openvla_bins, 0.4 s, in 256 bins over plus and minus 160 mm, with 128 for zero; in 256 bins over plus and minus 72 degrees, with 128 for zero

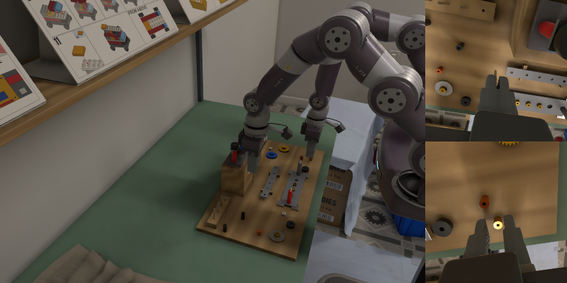R 368 40 1297, 1 84 54, 39 -50 78, 21. L 121 78 1041, 0 84 54, 39 -50 78, 2. Base. Camera 789, -1 -84 -54

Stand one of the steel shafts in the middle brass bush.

128 128 128 128 128 128 56 195 138 158 128 128 128 0 128 128 128
